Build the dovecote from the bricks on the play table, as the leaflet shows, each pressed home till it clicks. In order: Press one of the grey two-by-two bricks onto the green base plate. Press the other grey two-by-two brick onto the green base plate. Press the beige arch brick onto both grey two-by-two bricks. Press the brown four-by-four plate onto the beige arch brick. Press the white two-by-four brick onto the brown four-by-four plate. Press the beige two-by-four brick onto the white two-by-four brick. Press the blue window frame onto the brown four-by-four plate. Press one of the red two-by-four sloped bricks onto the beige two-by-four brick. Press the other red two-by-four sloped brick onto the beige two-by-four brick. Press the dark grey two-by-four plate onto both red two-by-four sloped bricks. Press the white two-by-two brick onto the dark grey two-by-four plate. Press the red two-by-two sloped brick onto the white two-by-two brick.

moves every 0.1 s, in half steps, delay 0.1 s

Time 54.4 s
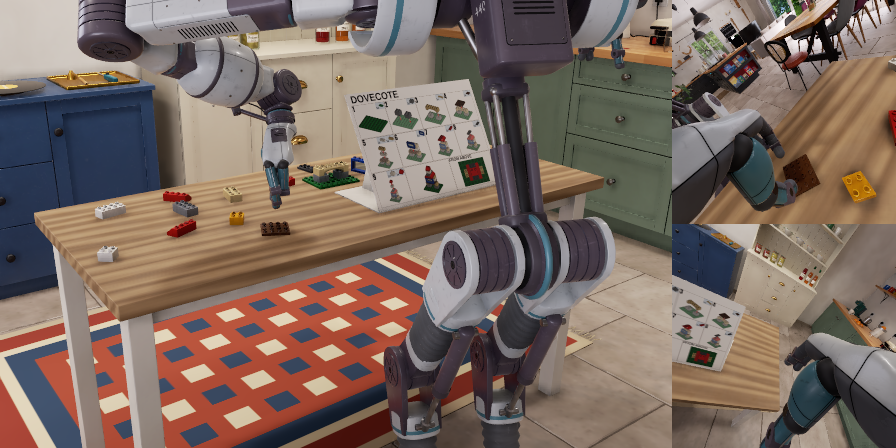C521 R663565700500600501472499596119t521486652i530630654m506630655e696427604 L468639630500600501483499599022t523471651i524413646m508446588e400537585

L500520500t499505501i499497500m500500501
Lt500493502i501508499m500500496
Lt501489500i501510499
L500500500m500500496
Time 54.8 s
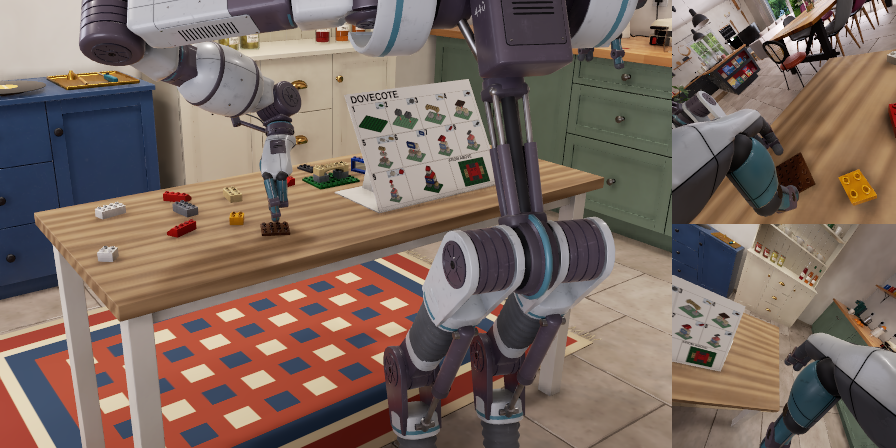C521 R663565700500600501472499596119t521486652i530630654m506630655e696427604 L468642630500600500484500599029t522477652i523409647m508446589e400538587

Lt500497500i500502500m500500496
Lm501500496
Lt500501500i500499500m501500496
Lm500500496
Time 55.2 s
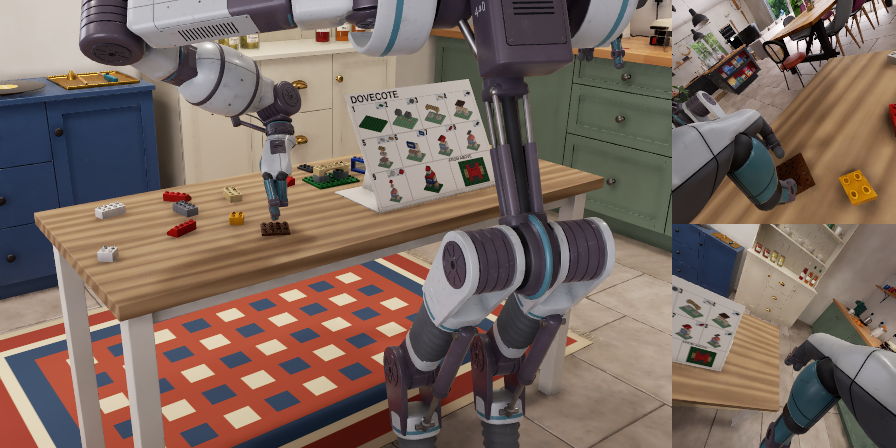C521 R663565700500600501472499596119t521486652i530630654m506630655e696427604 L468642630500600500484500599022t522471652i523413647m509446584e400538587

Lt501500500i500501500m500500496
Li500501500m500499497
hold
L500510500m500499499
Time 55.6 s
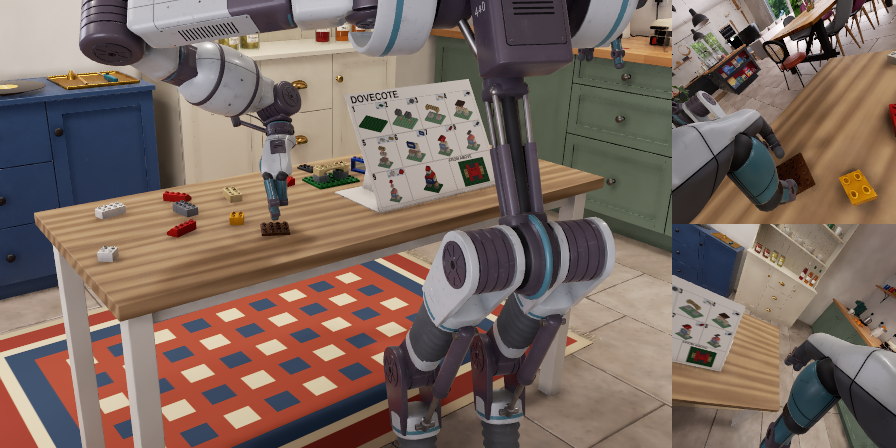C521 R663565700500600501472499596119t521486652i530630654m506630655e696427604 L468642630500600500484500599022t523472651i524413646m509445579e400538587

L502528499500502500500
L502542499
L500540500500502500500
L498530501
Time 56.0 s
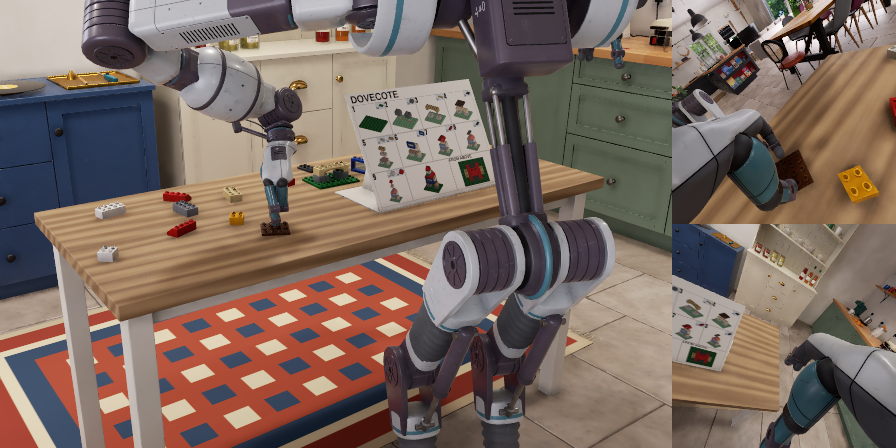C521 R663565700500600501472499596119t521486652i530630654m506630655e696427604 L468648630500600500485500599022t523472651i524413646m509444579e401541589

Lt500501500i500499501
Lt499505500i499496500
Lt499510501i499492501m500500502
Lm500501504
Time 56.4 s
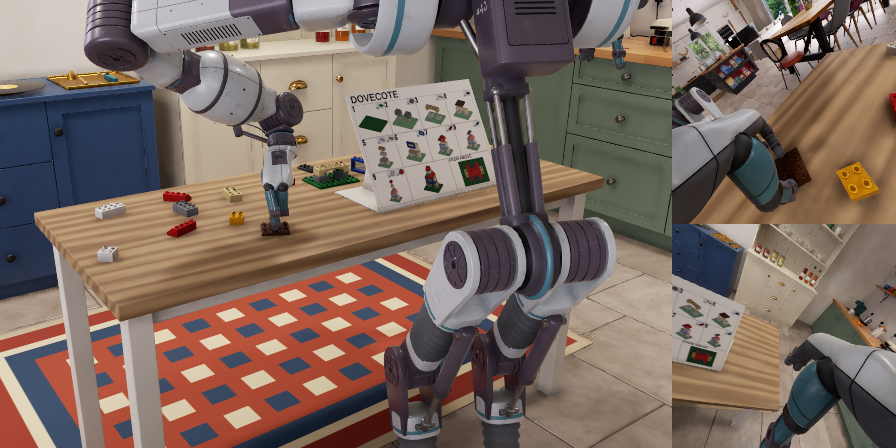C521 R663565700500600501472499596119t521486652i530630654m506630655e696427604 L468649630499600500485500599023t523472650i524413645m509444579e401541589

L497516499t499509502i499492503m500501505
L497504499t499508501i499493503
L498490501t499508501i499493502
L500472500i499493502
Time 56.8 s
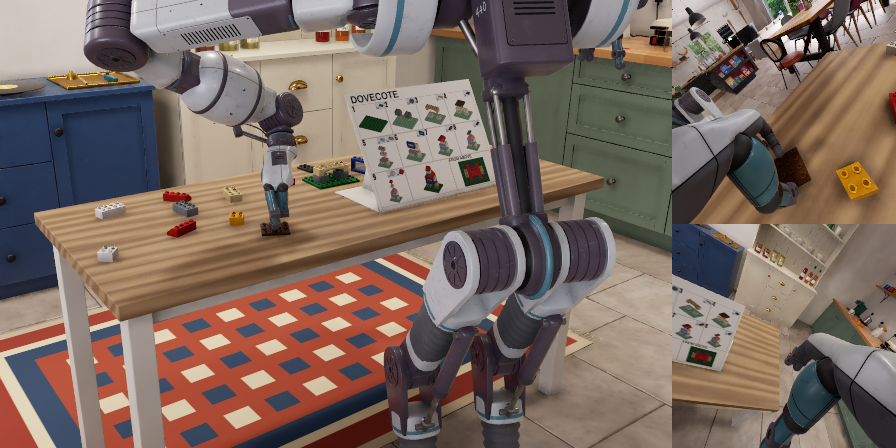C521 R663565700500600501472499596119t521486652i530630654m506630655e696427604 L468648630500600500485500599033t522480652i523407647m509445584e401541589

L500458500t500501500i500499500
L499462498t500499500i500501500
L502480499t500497500i500502500
Lt500496500i500503500m500500499
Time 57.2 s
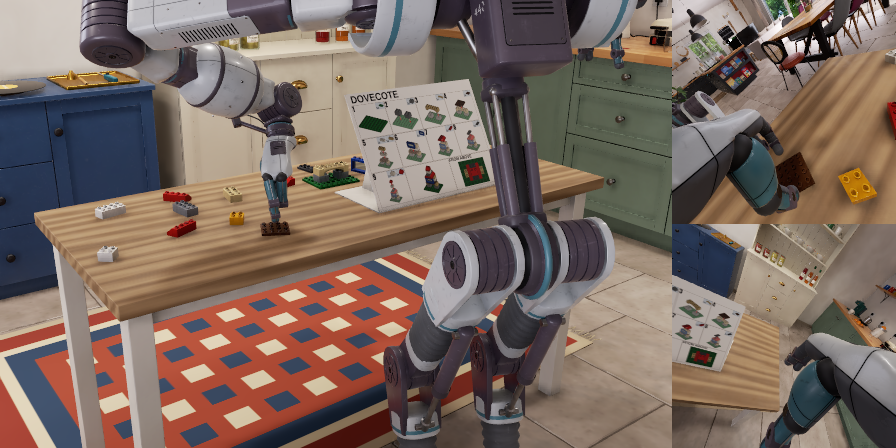C521 R663565700500600501472499596119t521486652i530630654m506630655e696427604 L468642630500600500485500599034t522480652i523406647m509445584e400538586

Lt500496500i500503500m500500498
Li500503500
Lt500497500m500499498
Lt500497499i500502499m500499498
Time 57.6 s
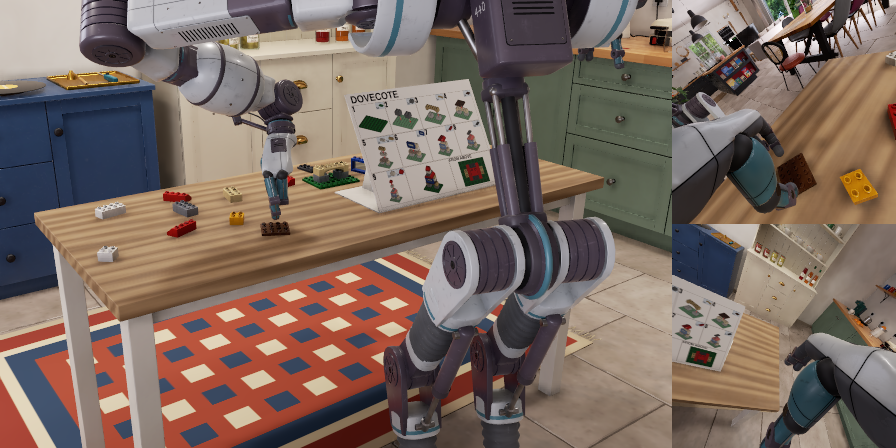C521 R663565700500600501472499596119t521486652i530630654m506630655e696427604 L468642630500600500485500599028t522476652i523410647m509445582e400538586

L500516500t500497499i500503499
L498536501t501497499m500500498
L498548501
L498544501t501500500
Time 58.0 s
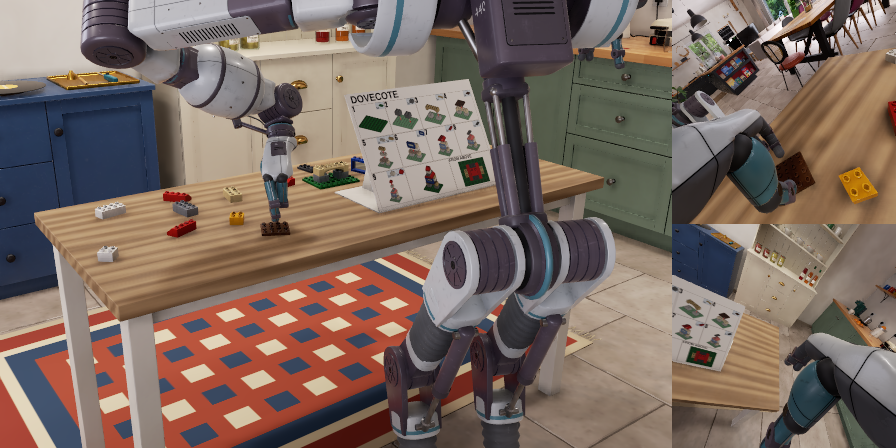C521 R663565700500600501472499596119t521486652i530630654m506630655e696427604 L468646630500600500485500599023t522472651i523413646m509444580e401541588

L498530501
Lt500503501i500497501
Lt499508501i499493501m500500501
Lt499509502i499492502m500501503
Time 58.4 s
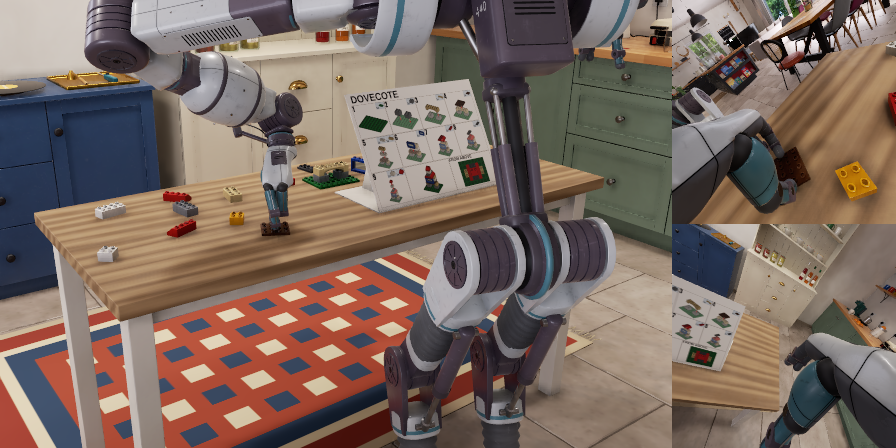C521 R663565700500600501472499596119t521486652i530630654m506630655e696427604 L468649630499600500485500599023t523472650i524413645m509444579e401542589

Lm500501504
L499514498t499509501i499493502m500501504
L499500498i499493504
L499484498t501505496i498487504m500501509
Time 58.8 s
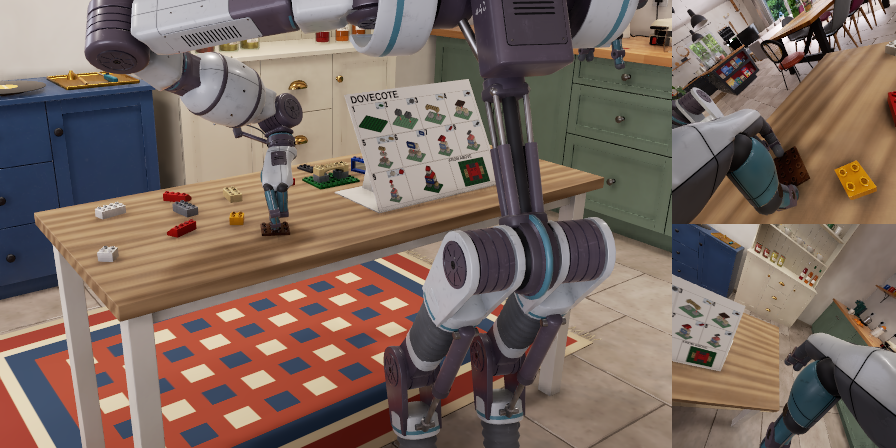C521 R663565700500600501472499596119t521486652i530630654m506630655e696427604 L468649630500600499485501599031t522481652i524412644m509446584e401542589

L499468498t502505496i497485504m500499508
L500466500i498493501m499499507
Lt499501498i500499500
Lm500500501
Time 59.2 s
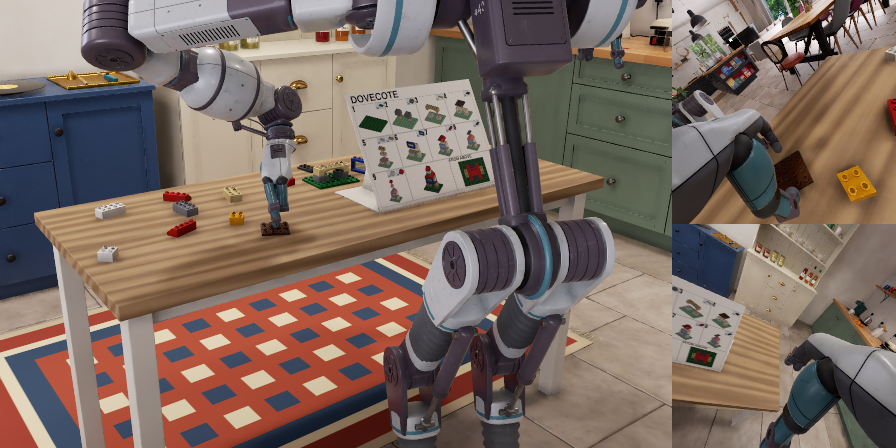C521 R663565700500600501472499596119t521486652i530630654m506630655e696427604 L468644630500600500485500599043t523485647i521398648m508445593e401540586

Lt497499499i500502500
Lt499500500i500501500
L500512500
L501526497
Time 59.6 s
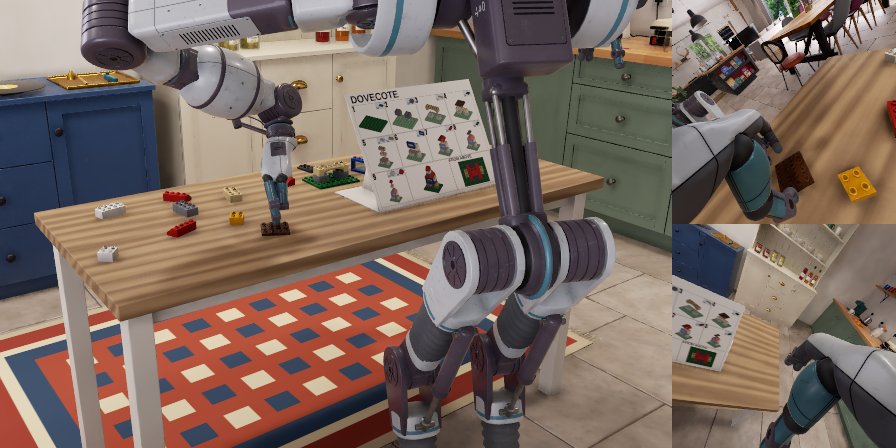C521 R663565700500600501472499596119t521486652i530630654m506630655e696427604 L468644630500600500485500599042t521485647i522400648m509445593e401540587

L501532497
L500528500
L498516501
hold
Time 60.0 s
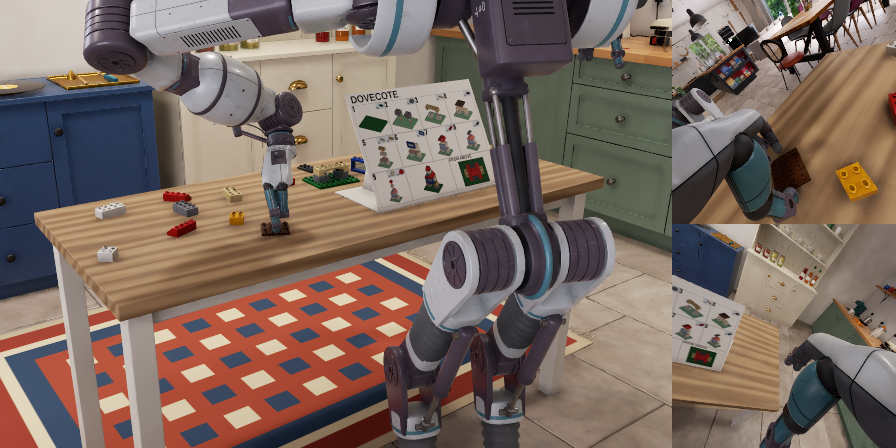C521 R663565700500600501472499596119t521486652i530630654m506630655e696427604 L468650630500600500485500599042t521485647i522400648m509445593e402543588

hold
L502500499
hold
hold
